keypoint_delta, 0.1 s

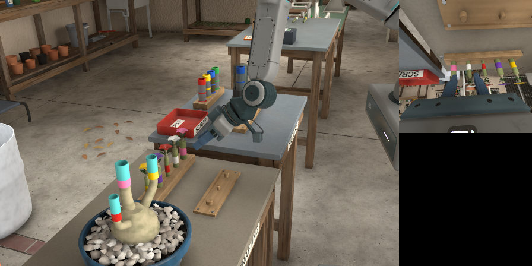R -19 512 1042, -70 68 22, -30 0 -95, 39. Base. Camera 620, -2 42 91, 100 4 0

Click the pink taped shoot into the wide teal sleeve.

R488520540 B500500500
